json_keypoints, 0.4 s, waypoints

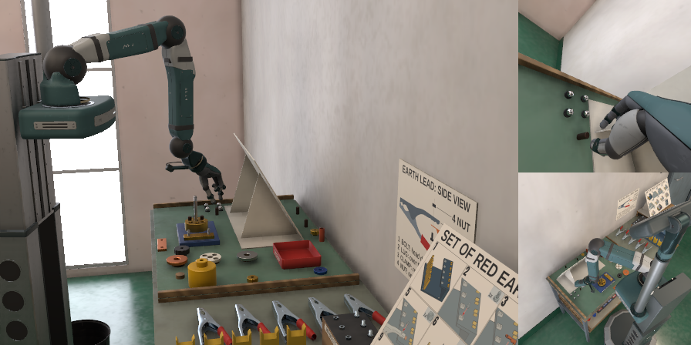R 425 317 72, 25 -9 -96, 52 86 5, 12, tips 15 28 125, 15 66 125, 7 43 74. Base. Camera 670 -1696 685, -5 97 -25, 100 5 -1
{"arm": {"points": [395.5, 328.3, 187.8, 417.0, 303.3, 71.3, 433.5, 330.7, 72.9], "thumb": [14.7, 27.8, 124.6], "index": [15.0, 66.4, 125.4], "middle": [6.5, 43.2, 73.7]}, "base": [0.0, 0.0, 0.000]}

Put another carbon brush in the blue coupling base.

{"arm": {"points": [392.7, 329.3, 157.2, 414.7, 305.1, 40.7, 430.7, 331.6, 42.3], "thumb": [14.8, 27.6, 124.6], "index": [14.6, 66.3, 125.4], "middle": [6.5, 43.3, 73.9]}}
